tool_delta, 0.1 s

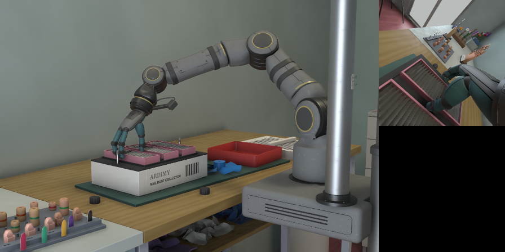R -158 285 1367, 0 100 0, -66 0 -75, 62, tips 13 2 105, 18 76 105, 3 77 105. Base. Camera 385, 0 15 99, 100 1 0

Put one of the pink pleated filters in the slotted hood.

R500501501499499501491t500504500i500494500m500495500 B500500500
